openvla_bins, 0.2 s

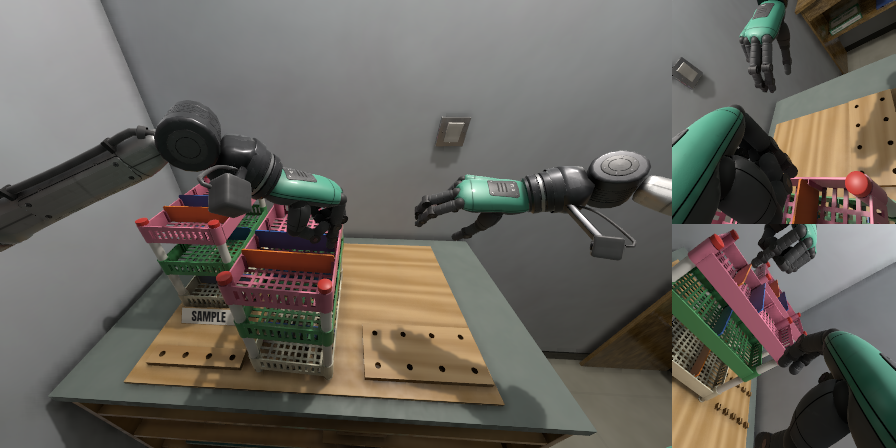R 200 6 431, -35 47 81, -91 -39 -16, 70, tips 15 4 124, 23 89 125, 6 89 125, -10 41 66, -21 39 59. L -12 28 358, 15 75 64, -90 37 -23, 0, tips 21 -44 80, 18 -48 125, 6 -43 75, -10 -41 66, -22 -39 60. Base. Camera 1441, 0 -83 -56

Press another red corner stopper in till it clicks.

128 128 128 128 128 128 186 128 128 128 128 128 128 128 128 128 128 128 128 128 128 128 125 146 108 128 140 136 0 128 128 128 128 128 128 128 128 128 128 128 128 128 128 128 128 128 128
